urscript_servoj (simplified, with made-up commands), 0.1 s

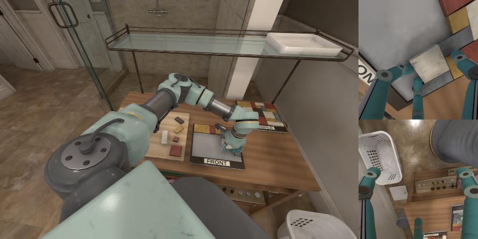R joints 91 59 -77 131 -124 125 119, 367 -265 235, 0 0 -100, 0 100 0, 142, tips 0 -82 147, 71 41 147, -71 41 147. L joints 80 31 -101 98 -138 93 82, 516 163 31, 11 9 -99, 77 63 15, 56, tips 0 73 147, 15 -9 147, -15 -9 147. Torso joints 325. Base. Head 47 46. Camera 81 59 621, 47 51 -72, 73 -68 0
right: servoj([1.5813, 1.0340, -1.3379, 2.2839, -2.1708, 2.1761, 2.0737])
right: rq_move(0)
right: set_thumb([0.000, -0.082, 0.147])
right: set_index([0.071, 0.041, 0.147])
right: set_middle([-0.071, 0.041, 0.147])
left: servoj([1.3901, 0.5439, -1.7666, 1.7057, -2.4000, 1.6184, 1.4398])
left: rq_move(154)
left: set_thumb([0.000, 0.073, 0.147])
left: set_index([0.015, -0.009, 0.147])
left: set_middle([-0.015, -0.009, 0.147])
set_torso([0.325])
set_base([0.000, 0.000, 0.0000])
set_head([0.8236, 0.7977])

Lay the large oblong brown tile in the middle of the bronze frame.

left: servoj([1.3915, 0.5435, -1.7663, 1.7072, -2.4004, 1.6194, 1.4405])
set_base([0.000, 0.000, -0.0001])
